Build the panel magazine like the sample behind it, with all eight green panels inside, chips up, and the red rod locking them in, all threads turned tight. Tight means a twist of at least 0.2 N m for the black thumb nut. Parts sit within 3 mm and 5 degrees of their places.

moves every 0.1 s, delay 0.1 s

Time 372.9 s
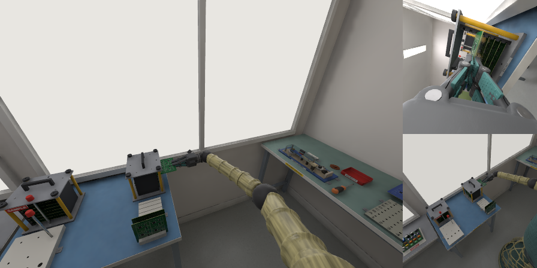C529 R460659440406498466498600500001e575641357

hold
R492500497
R482500493
R472499489
R468499488
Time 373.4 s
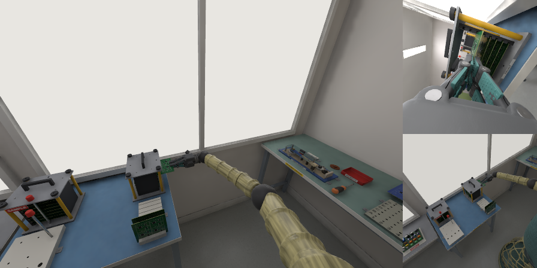C529 R455660438406498465498600500001e574642357

R473499489
R481499493
R491499496
R497500499500501500510
R500500500500501500503
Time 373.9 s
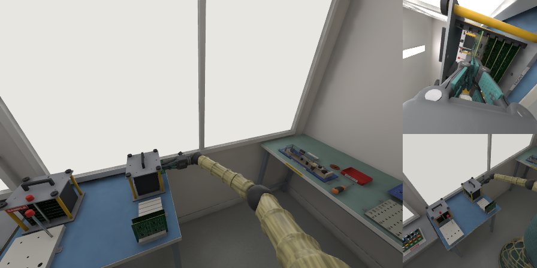C529 R445659434406499466498600500002e569643357

hold
hold
R503500501
R518500506
R532499512
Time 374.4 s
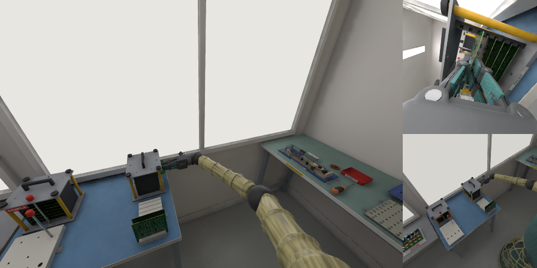C529 R446659435406499466498600500008e570643357

R527494510
R509490503
R488493495500499500500
R476497491
R471500489
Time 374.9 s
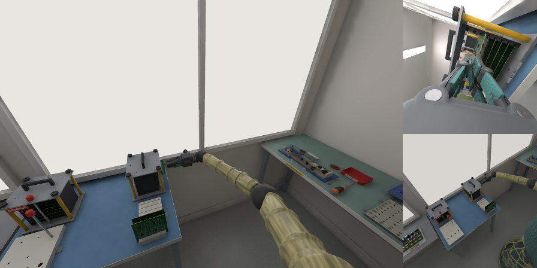C529 R452657437406498466498600500008e574641358

R473500490
R476500490
R479499491
R484499494
R489499496
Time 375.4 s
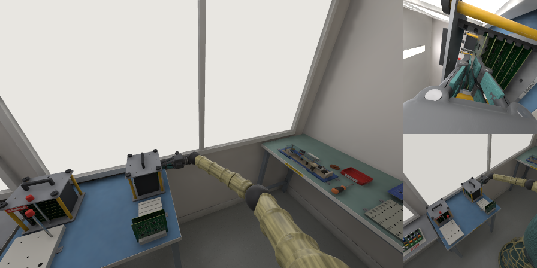C529 R439657432406498466498600500008e567643358

R494500498
hold
hold
R506500501
R515500505
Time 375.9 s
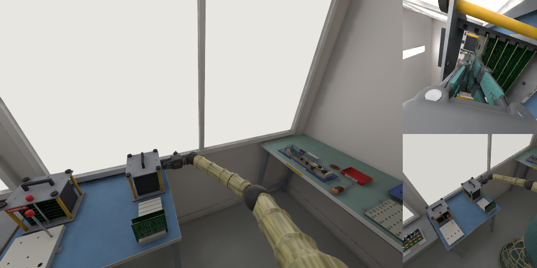C529 R437657431406499466498600500008e566643358

R528500510
R535500510502499499500
R535498498508494496500
R530494481515488493505
R529490469522483490500
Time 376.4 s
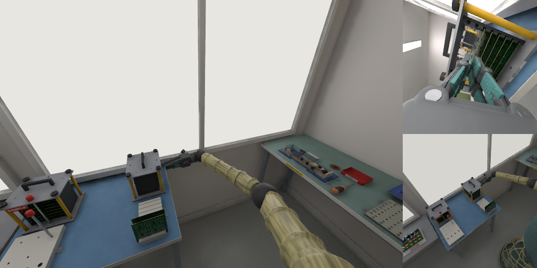C529 R452656433408505461502600508008e574640358

R530489461526479488500
R530489458528477487500
R528490457529477487500e530466505
R521489455529477486500e526466504
R512489452528478486500
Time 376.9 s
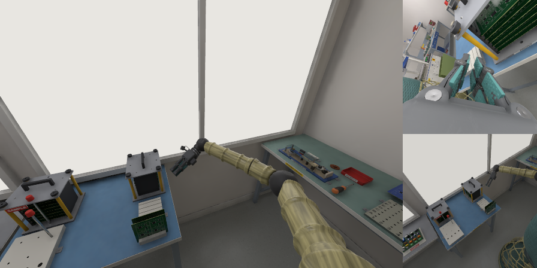C529 R467651412432547444511582556013e592624360

R501489449528477486500
R491489446527478487500
R482489445526479488500
R476490446524480488500e476471513
R472490448523482489500e466473514
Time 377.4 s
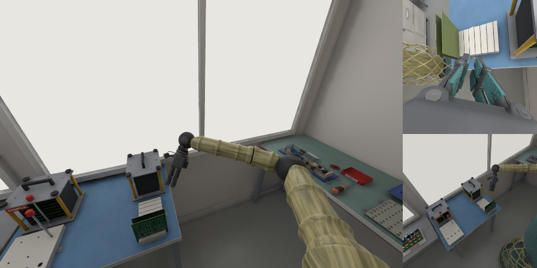C529 R464646384468585458497543590013e596606364

R470491449522483490500e460472514
R470490450521483490500e454471513
R471491451521483490500e447472511
R475494458518486491500
R480501467514489493500
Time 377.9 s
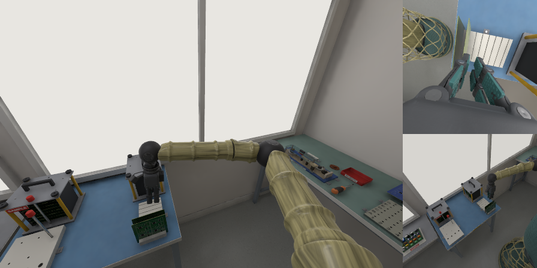C529 R449643358495599491472508596013e574593371

R489508482507494497500
R497512494502498499500
R501508500
hold
hold
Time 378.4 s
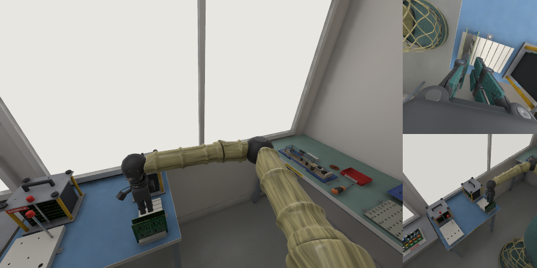C529 R445646351500600500466500594013e563589373

hold
hold
hold
R500501500
R500501500
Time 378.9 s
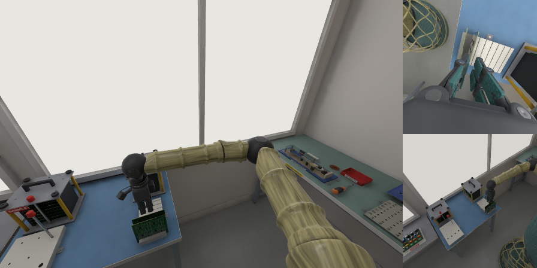C529 R445646352500600500466500594013e563589373

hold
hold
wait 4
R500508500e500508500
R500516499e501512500
R500521499e499515499
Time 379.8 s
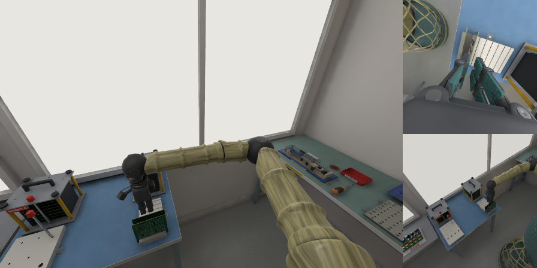C529 R445647352500600500466500594013e563589373

R499521500e499512499
R499521499
R500517499
R500509500
hold
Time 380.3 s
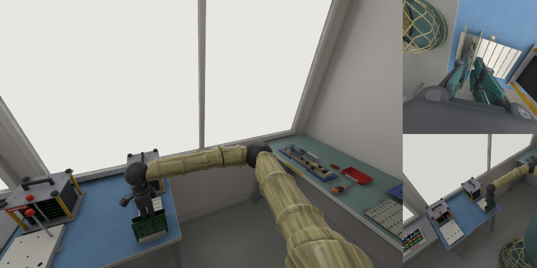C529 R445657352500600500466500594013e563594372

hold
R500499499500500500487
R500500500
R500500500
hold
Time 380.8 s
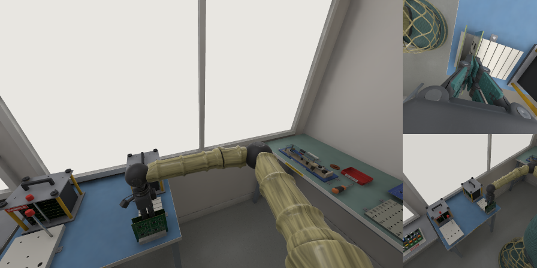C529 R445657351500600500466500594001e563595372

hold
hold
R500490500
R501481502500501501500
R506476507497503502500
R513479515492506504500
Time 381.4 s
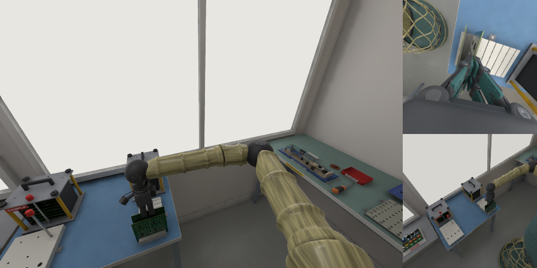C529 R445653352499600499466501594002e564593373

R525487530484513507500e547516493
R535498542478517510500e561528488
R540504548475519512500e565531483
R541504548474520512500e560530480
R540502547474520511500e551528479
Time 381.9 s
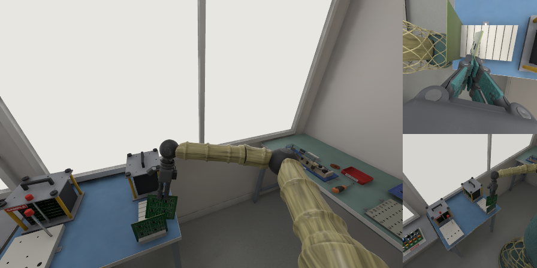C529 R461648371479592468490531595001e588600367

R539503547475520511500e541527480
R539503548475520511500
R538504548475520512500
R536504550475520512500
R532504552475520511500
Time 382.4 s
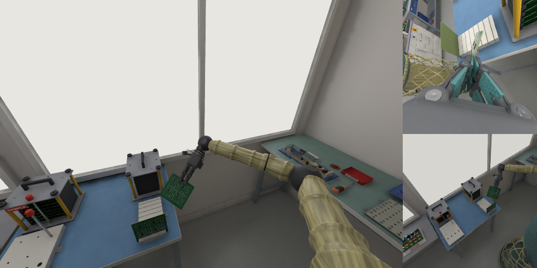C529 R483650396445562445509571570001e610614357

R523504556475520511500
R513505560475520511500e484527499
R502506562476519511500
R494507562477518511500
R485505558480517510500e453524508
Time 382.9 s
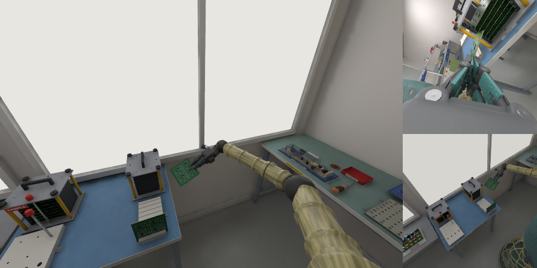C529 R492651428416522450509596527001e606626354

R479505550481515508500e449525506
R471504530486511505500e461518504
R465503511492507503500
R463500497497503502500
R464499490499501501500
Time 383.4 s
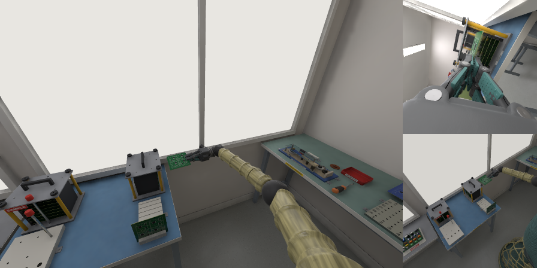C529 R481654447406501465500600501001e585636358

R470499489
R477499491
R488499495
hold
hold
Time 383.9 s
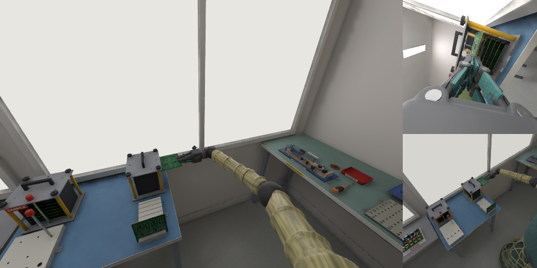C529 R469654443406500466500600501001e581638358

hold
R499500499
hold
R498500498
hold
hold
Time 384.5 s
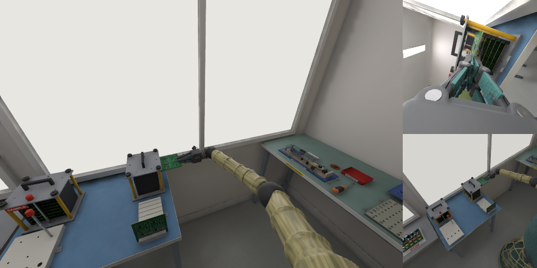C529 R469654443406500466500600501001e581638358

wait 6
R500499500
hold
R500499500
hold
hold
R494499498499500501500
R488499496
R485500494
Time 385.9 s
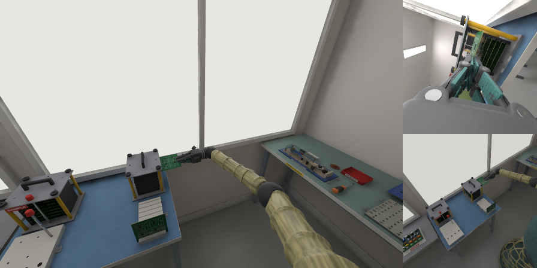C529 R467654442406499466499600500001e580639358

R485500494500500501500
R487499495
R489499495
R493499497
hold
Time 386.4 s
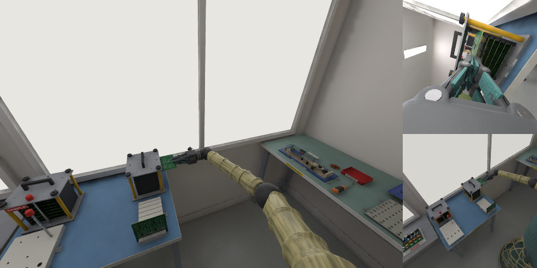C529 R461654440406498466498600500001e578640358

hold
hold
R492500497
R483500493
R472500489
R468499488
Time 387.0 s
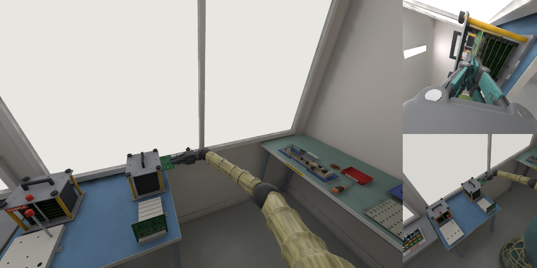C529 R457654439406498466498600500001e576640358

R472499489
R481499492
R491499496
R497500498500500500510
R499500499500500500503
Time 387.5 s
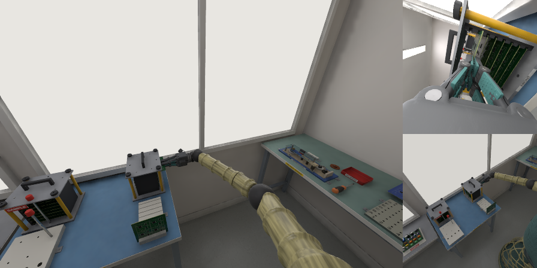C529 R445654434406499466498600500001e571642358

R502499501
R518500507
R532499512
R527495510
R509490503
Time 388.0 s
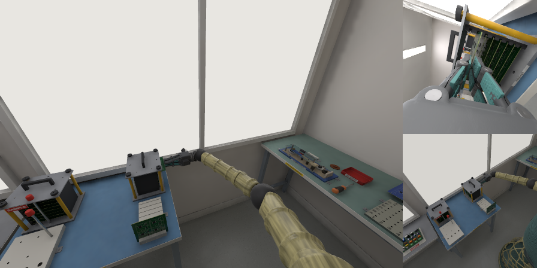C529 R452654437406499466498600500008e574641358

R488492495
R477497491
R472500489
R473500490
R475500490
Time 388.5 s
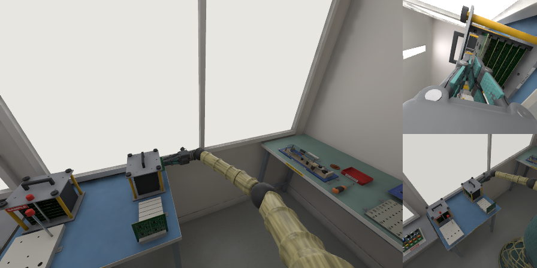C529 R447651435406499466498600500008e573641358

R479500491
R484500493
R490500496
R495500498
hold
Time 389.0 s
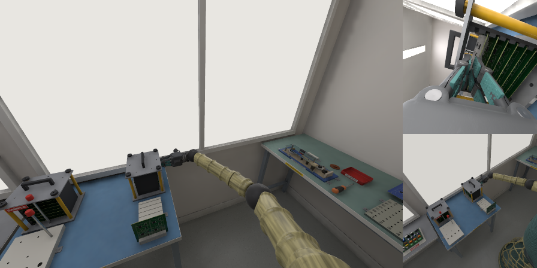C529 R437651431406499466498600500008e568642358

hold
R506500502
R515500506
R527500510
R534498509501498499500
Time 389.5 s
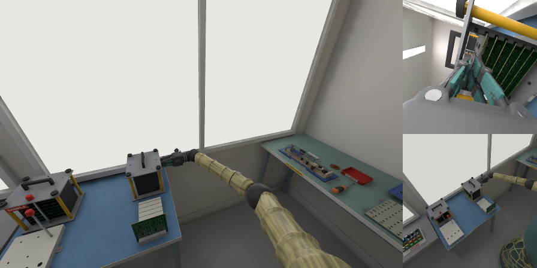C529 R440651432406499466498600500008e569641358

R530490495507494497500
R521479478515489494505
R515471464521484491500
R514465456524481489500
R513464453526480488500
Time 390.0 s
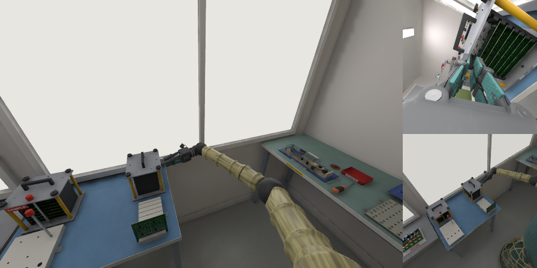C529 R454644426412514454505598519013e581633360

R513466452527479487500
R510470450527478487500
R507475447527478487500
R502484445528478487500e502462508
R497492444528478487500e497466507
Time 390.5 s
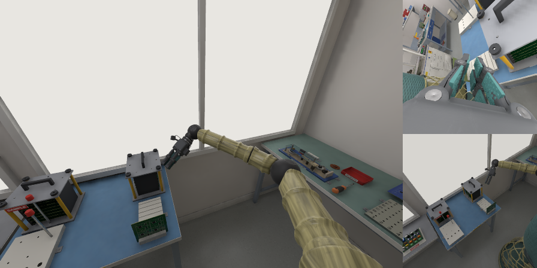C529 R459628400440557444510575565013e593609365

R492502443527478487500e488470508
R488509443526479487500e481471509
R485515445525480488500e475476509
R484517446524481489500e469478509
R483518447524481489500e461479509
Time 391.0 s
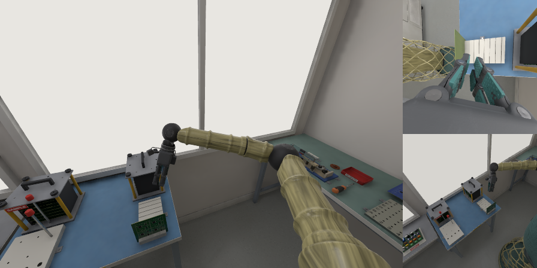C529 R455630371476591465492534594013e586594369

R484518449523482489500
R486517458519486491500
R490517469514490493500
R495516483507494497500
R499514495
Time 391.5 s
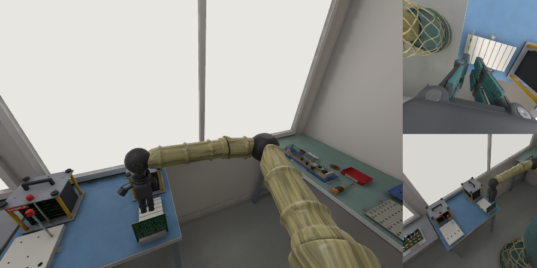C529 R448641347499600498468501595013e566584373

R500509500
R500503500
hold
hold
hold
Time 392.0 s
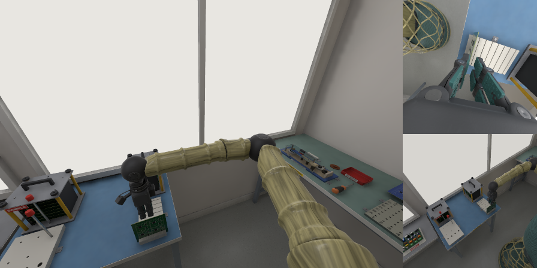C529 R447645345500600500466500594013e564586373

hold
hold
hold
R500508500
R500516500e500510500
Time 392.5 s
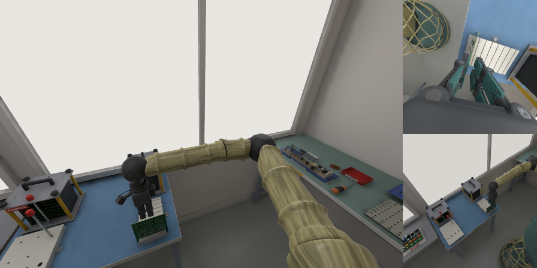C529 R447645345499600500466500594013e564586373

R500522500500500499500e498515499
R500523500
R500520500
R500518499
R500508500
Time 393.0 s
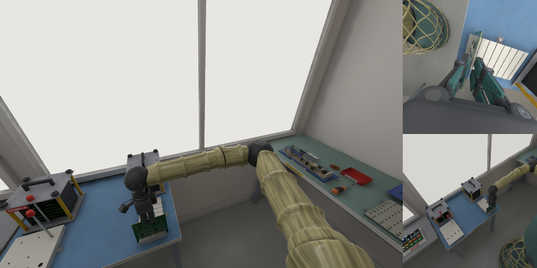C529 R447657346500600500466500594013e564593373

hold
hold
R499499500500500500487
hold
R500500500
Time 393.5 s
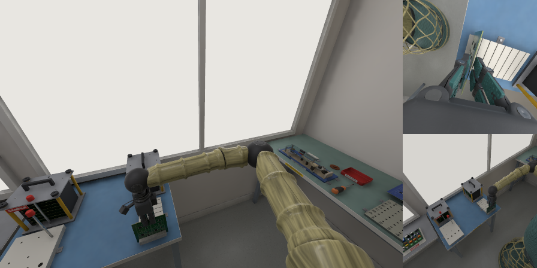C529 R447658346500600500466500594005e564593372

hold
hold
hold
R500490500
R501481502
R506476510497503502500e516493500
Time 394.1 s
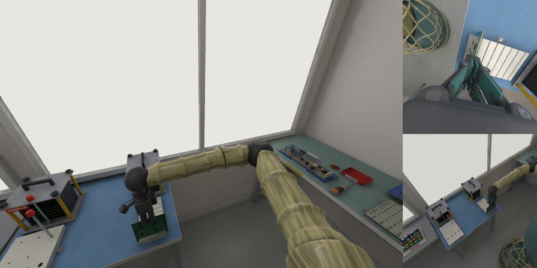C529 R447655345500600500466501594001e564593372

R514478520493506504500e530502497
R525487534487510506500e547512493
R533496546483513508500e558516489
R537503550481514509500e558522486
R536502551481515509500e553522484
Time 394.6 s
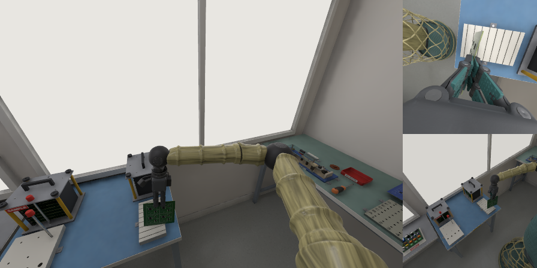C529 R459648362489597480481518596001e582594370

R536501551481515508500e544519484
R535501551481515508500e536518485
R532501551481515509500e529518486
R530502553480517510500e521520488
R526502556477519510500e511522491
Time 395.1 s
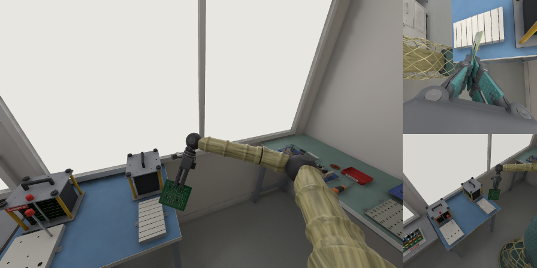C529 R478648389463581454501550587001e604604361

R520502557475520511500
R510501558474521512500
R501501558472522513500
R491501555471523513500
R484502552471523513500
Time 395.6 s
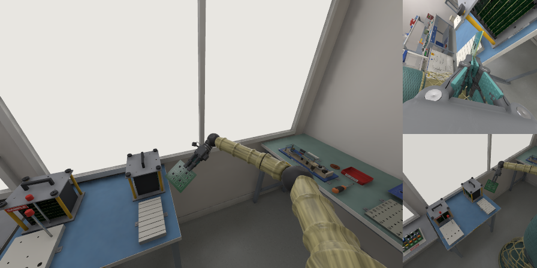C529 R485648421429542444512586549001e603616359

R480501551472523513500e465537499
R479501547473522512500e465540496
R477501531480516509500e473529496
R474500515487510506500
R474498501494505503500
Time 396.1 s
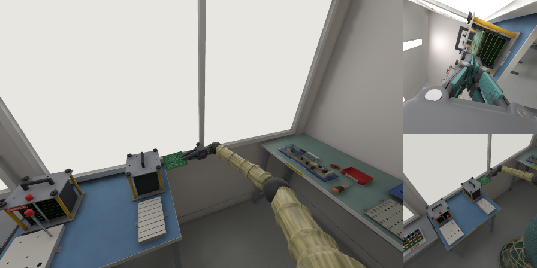C529 R476649444407503463501600504001e586633359

R477499494
R486499494
R494499496
hold
hold
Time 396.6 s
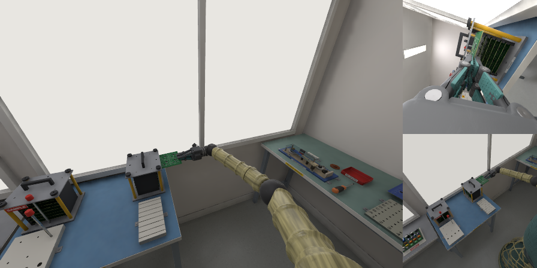C529 R469648443406500466500600501001e583636359

hold
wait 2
R499499499
hold
hold
R499500500
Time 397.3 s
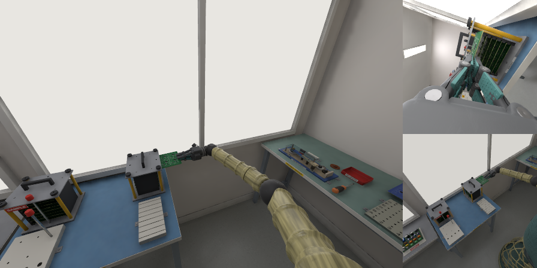C529 R469648443406500465500600501001e583636359

hold
hold
hold
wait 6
R494500498
R488500496500500501500
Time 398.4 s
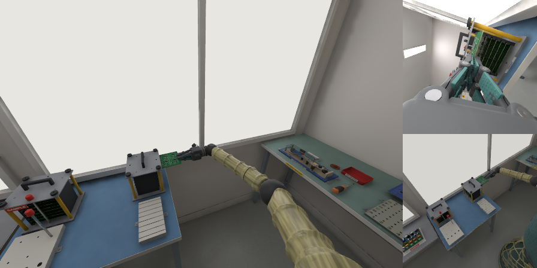C529 R469648443406500465500600501001e582636359

R485500494
R485499494
R487499495
R489499495
R493500497
